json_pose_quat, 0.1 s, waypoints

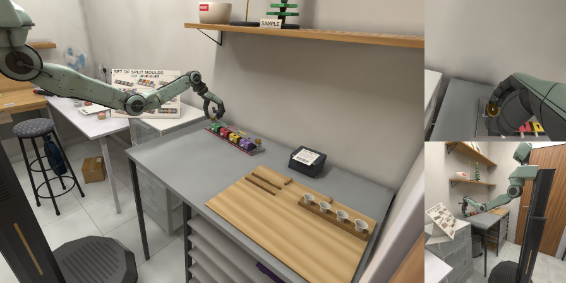R 848 -234 77, -1 0 -100, 78 -63 0, 36, tips 20 28 149, 31 83 150, 8 84 150, -13 48 79. Base. Camera -188 -947 594, 72 50 -48, 58 -81 3
{"arm": {"position": [0.848, -0.234, 0.077], "rotation": [0.001, -0.903, -0.430, 0.003], "gripper": 0.036, "thumb": [0.020, 0.028, 0.149], "index": [0.031, 0.083, 0.150], "middle": [0.008, 0.084, 0.150], "ring": [-0.013, 0.048, 0.079]}, "base": [0.000, 0.000, 0.000]}

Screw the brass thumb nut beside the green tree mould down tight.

{"arm": {"position": [0.848, -0.235, 0.077], "rotation": [0.001, -0.713, -0.701, 0.001], "ring": [-0.013, 0.048, 0.080]}}
